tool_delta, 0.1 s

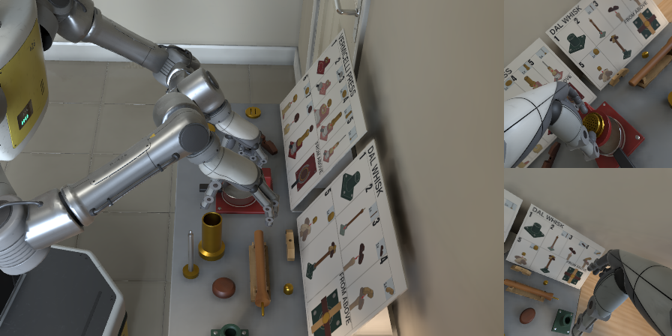R 25 1055 1034, 0 100 0, 99 0 -17, 104, tips 9 -10 133, 25 112 135, 7 113 135, -11 113 131. L 39 1294 1403, 0 100 0, -98 0 18, 25, tips 15 -22 122, 17 -78 123, 7 -48 68, -11 -46 60. Camera 1397, 3 68 73, 100 -5 0

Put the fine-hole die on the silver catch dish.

R500500500500500500500 L500501474500500500507t499506502i499494502m500501504r500501503
